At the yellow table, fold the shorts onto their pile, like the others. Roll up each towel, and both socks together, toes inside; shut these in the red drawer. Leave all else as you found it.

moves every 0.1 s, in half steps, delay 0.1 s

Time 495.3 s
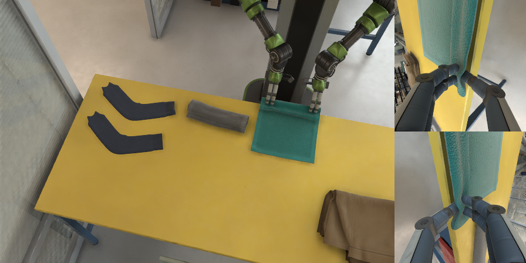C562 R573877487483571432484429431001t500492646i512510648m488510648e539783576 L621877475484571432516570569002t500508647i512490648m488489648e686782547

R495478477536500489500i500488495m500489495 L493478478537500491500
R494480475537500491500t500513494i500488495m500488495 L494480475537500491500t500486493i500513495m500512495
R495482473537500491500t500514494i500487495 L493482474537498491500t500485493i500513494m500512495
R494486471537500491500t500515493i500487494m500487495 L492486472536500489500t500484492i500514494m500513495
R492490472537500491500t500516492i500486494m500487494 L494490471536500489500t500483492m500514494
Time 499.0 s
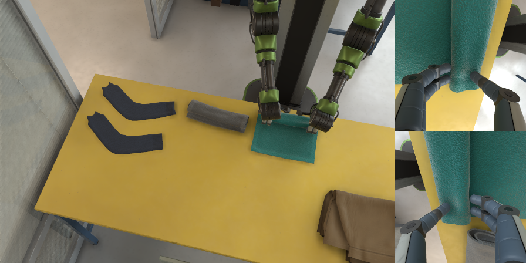C562 R568876466503599515478515404034t500474645i512525647m488525646e557778514 L616876455504599515522484596031t500525645i512477646m488477646e644779495

R499498498 L499498498t500498500i500502500
R501498497 L501498497497500502500t500501501m500500501
R501498497497500499500 L501498497496500500500
R501498497496500500500 L501498497t500501501
R498498497 L498498497496500500500t500501501
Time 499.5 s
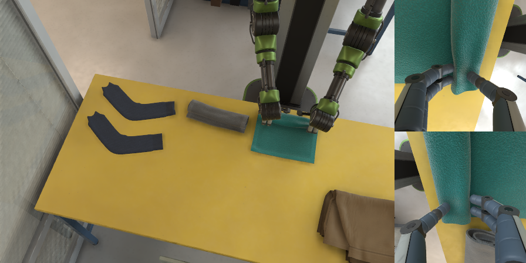C562 R568876465503599514477514404034t500474645i512525647m488525646e557778514 L616876454503599514523486596022t500520644i512481646m488481646e644779495

R498498497496500500500 L498498497
R499498494496500500500 L499498494494500501500
R497498492494500501500 L497498492494500501500i500500501
R496498490492500503500 L498498489492500503500
R496498490492500503500 L496500490492500503500
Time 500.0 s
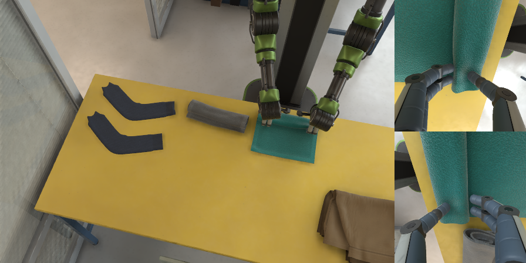C562 R568876464502599511477511403034t500474645i512525647m488525646e557779515 L616876452503599511523489597023t500521645i512481646m488481646e645779496

R497500492492500503500 L497500492492500503500t500504500i500495500m500496500
R499498494492500503500 L499498494494500501500t500505500i500494500m500494500
R501498497494500501500 L501498497494500501500
hold
R501496502497500499500 L502496503496500500500
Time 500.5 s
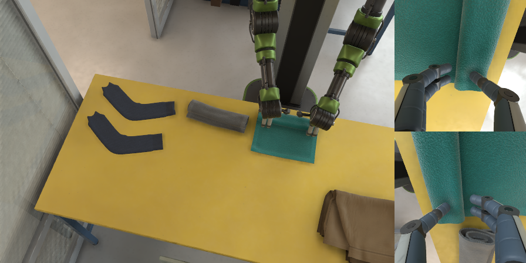C562 R567876462501600506477506403034t500474645i512525647m488525646e557779517 L615876450501600506523494597032t500525645i512476647m488476646e645780498

R500494504497500499500 L499492503
R500492504 L500490504
R501490506498500501500 L500490504498500501500
R501488506498500501500 L501490506
R501488506 L501490506498500501500
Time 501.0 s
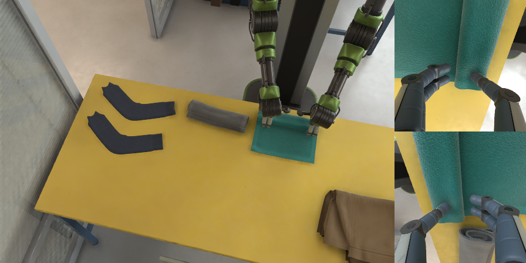C562 R567875462501600504477504403034t500474645i512525647m488525646e557780519 L615875450501600504523496597034t500526645i512475647m488475646e647781500

R501488506497500502500 L501488506
R501488506 L501488506496500500500
R503488508496500500500 L503486508
R504486510496500500500 L503486512494500501500
R502486515491500501500 L504486514494500501500
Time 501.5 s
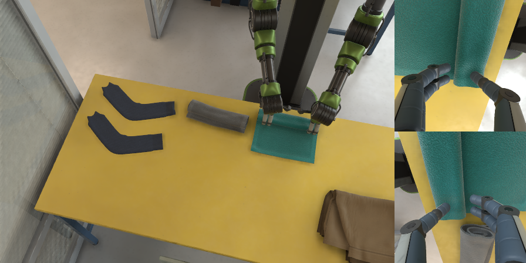C562 R567873463500600502477502403034t500474645i512525647m488525646e557782523 L616873451501600502523498597034t500526645i512475647m488475646e648782503

R504486518489500502500 L504486518492500503500
R505484523488500503500 L505484523488500503500
R507482526488500503500 L506482529486500504500
R507482531486500504500 L507480531486500504500
R507480531486500504500 L507480531486500504500
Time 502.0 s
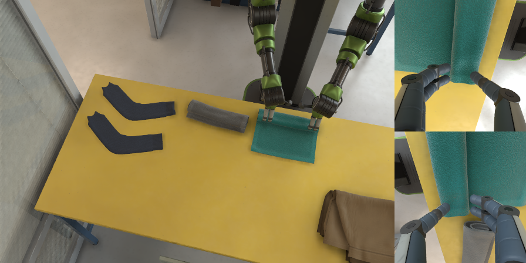C562 R568869467499600494477494403034t500474645i512525647m488525646e556785536 L616869455499600494523506597034t500526645i512475647m488475646e654785515

R505484527488500503500 L507484526488500503500
R504486521489500502500 L506488520489500502500
R503492512 L503492512
hold
hold
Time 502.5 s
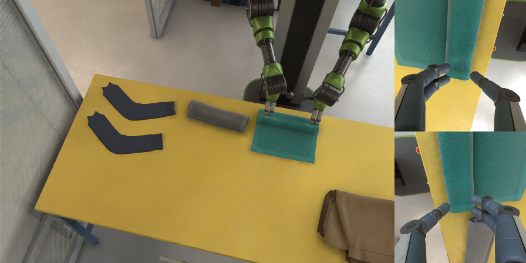C562 R569866471497599487477486404034t500474645i512525647m488525646e555786544 L618867460497599487522513597034t500526645i512475647m488475646e657786522

hold
R501504506 L501506506
R502510511 L502512511
R502518515 L503518512
R502522515 L503520512
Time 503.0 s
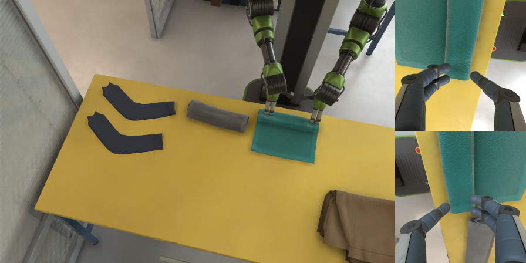C562 R569867471497599487477486404034t500474645i512525647m488525646e555786544 L618867460497599487523514596034t500526645i512475647m488475646e658786522

R504524514 L503522512
R503524512 L502524511
R504524510 L504526510
R501524506 L503526508
R500526504 L502526503
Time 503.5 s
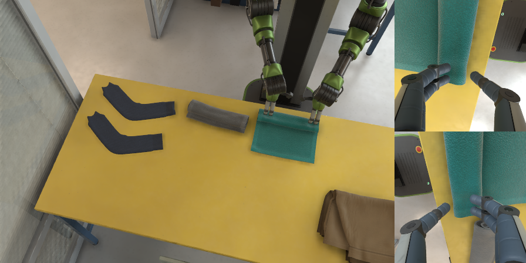C562 R570873474497599487478486404034t500474645i512525647m488525646e555786545 L618873462497599487523514596034t500526645i512475647m488475646e658786522

R501526502 L501524502
R499524503 L501522502
R501520502 L499520503
R499512503
hold
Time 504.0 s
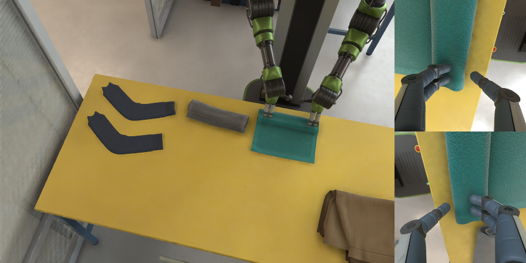C562 R570877474497599487477486404034t500474645i512525647m488525646e556786543 L618878463497599487523514596034t500526645i512475647m488475646e657786521

L501502502
Lm500500501
R501500502
Rm500500501
hold
hold
hold
Li500499500
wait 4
Rm500500499
hold
hold
R501502506 L501500506
R503502512 L503500512m500500499
R504500521 L505500523
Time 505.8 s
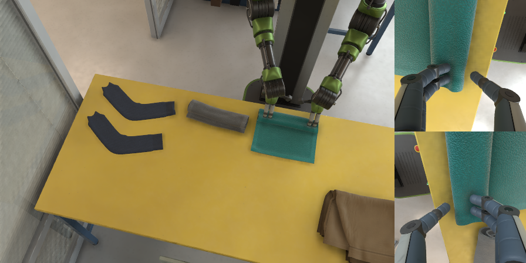C562 R570878474497599486477486404034t500474645i512525647m488525646e556786543 L618878463497599486523514596034t500526645i512475646m488475647e657786521

R505500527 L506500529
R507500531500498500500 L509500532498500501500i500501501
R507502531498498501500m500499500 L509500532
R506502529m500499501 L506500529497500502500
R506504525496500500500 L507502526497498502500
